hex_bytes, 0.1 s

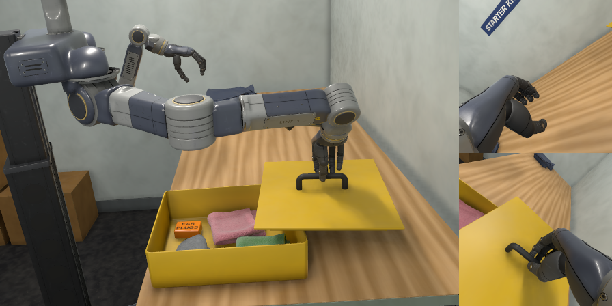R 190 454 934, 0 100 0, 2 0 100, 8, tips 16 37 124, 22 61 125, 4 59 125, -12 57 121, -28 57 109. L -154 309 1542, 33 94 3, -94 34 -9, 46, tips 15 -16 124, 21 -77 126, 4 -78 126, -13 -78 121, -28 -80 109. Base. Camera 639, -3 38 93, 100 8 0

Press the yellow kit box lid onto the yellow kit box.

800800800800800800FFF80080080080080080080080080080080080080080080080080080080080080085880080080080080080080080080080080080080080080069D8777FD
